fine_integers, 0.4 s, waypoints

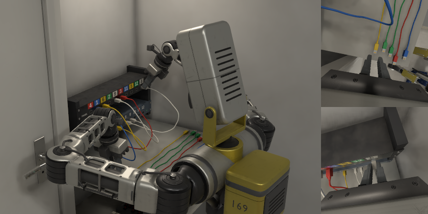R 661 -406 214, 56 7 -82, 12 -99 0, 13. L 452 4 69, 4 -24 -97, -99 -12 -1, 18. Base. Camera -526 983 832, 58 -73 -37, -78 -63 0
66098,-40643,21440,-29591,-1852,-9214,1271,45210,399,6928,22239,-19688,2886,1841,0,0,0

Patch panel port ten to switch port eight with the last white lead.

67096,-40439,21449,-29547,-1857,-9404,0,45292,407,6934,22233,-19681,2873,1841,-3,0,6
